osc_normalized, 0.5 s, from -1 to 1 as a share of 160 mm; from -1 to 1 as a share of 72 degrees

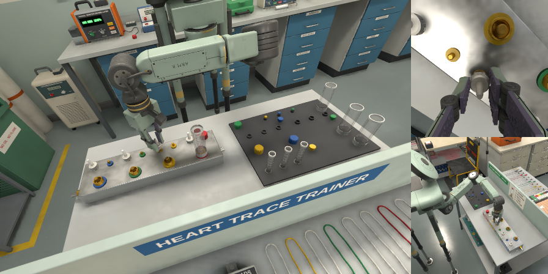R 581 -271 90, 0 0 -100, 66 -75 0, 24. Base. Camera 1040 -175 521, -69 11 -71, 26 96 -11

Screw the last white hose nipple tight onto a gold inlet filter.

[0.000, 0.001, -0.041, 0.000, -0.003, -0.276, 0.76, 0.000, 0.000, 0.000]
